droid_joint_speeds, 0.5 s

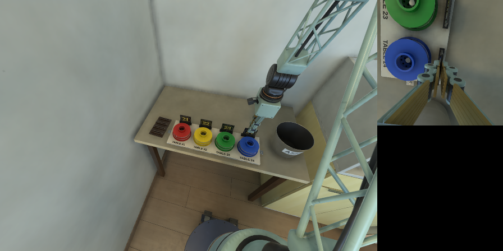R joints -2 36 127 1 18 -89, 631 17 89, 0 0 -100, 100 1 0, 3. Torso joints 155. Base. Camera 53 230 758, 60 16 -79, 26 -97 0

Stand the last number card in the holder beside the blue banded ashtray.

[0.00, 0.00, 0.00, 0.00, 0.00, 0.00, 0.87, 0.000, 0.000, 0.000, 0.000]
